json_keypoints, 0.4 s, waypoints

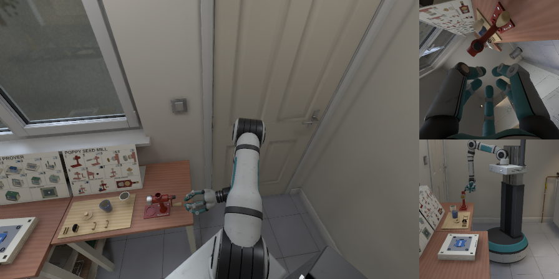R 428 -65 891, 52 83 -19, -83 55 11, 30, tips 0 -23 146, 21 -7 146, 13 18 146, -13 19 146, -22 -7 147. Base. Camera 7 132 1731, 58 -47 -67, -63 -78 0
{"arm": {"points": [365.7, -165.0, 914.6, 449.1, -79.1, 888.3, 407.6, -51.6, 894.1], "thumb": [0.0, -23.4, 146.5], "index": [21.5, -6.8, 146.2], "middle": [13.4, 18.2, 146.2], "ring": [-13.5, 19.0, 146.2], "little": [-22.0, -7.2, 146.7]}, "base": [0.0, 0.0, 0.000]}

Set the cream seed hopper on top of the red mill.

{"arm": {"points": [365.6, -166.6, 914.5, 449.0, -80.6, 888.2, 407.2, -53.0, 894.0], "thumb": [0.0, -23.5, 146.5], "index": [21.5, -6.9, 146.2], "middle": [13.5, 18.2, 146.1], "ring": [-13.6, 19.1, 146.2], "little": [-21.9, -7.1, 146.7]}, "base": [3.2, 17.8, 0.001]}
